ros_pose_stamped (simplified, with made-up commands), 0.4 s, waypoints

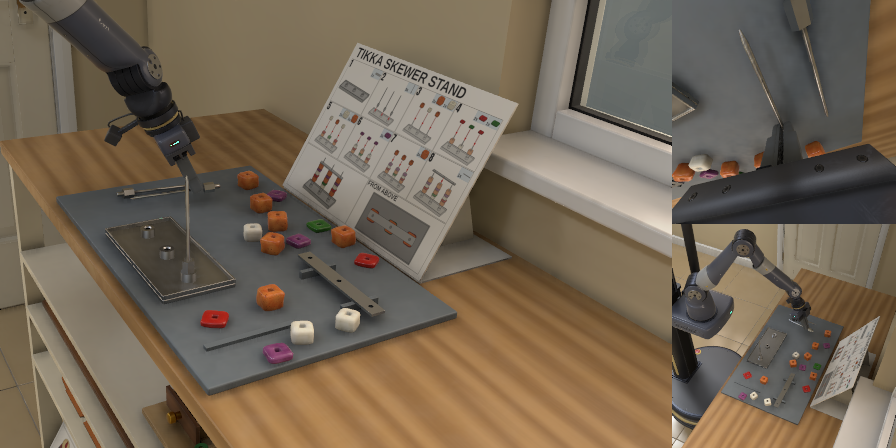R 590 151 43, 41 -8 -91, 18 98 -1, 3. Base. Camera 56 -1072 585, 51 75 -42, 84 -54 6
pose: {position: {x: 0.5904, y: 0.1510, z: 0.0434}, orientation: {x: 0.087, y: 0.973, z: -0.023, w: 0.212}}
gripper: {position: 0.0034}
base: {forward: 0.0000, left: 0.0000, turn_left: 0.000}

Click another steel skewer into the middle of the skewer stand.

pose: {position: {x: 0.5801, y: 0.1398, z: 0.0818}, orientation: {x: 0.027, y: 0.987, z: -0.008, w: 0.160}}
gripper: {position: 0.0000}
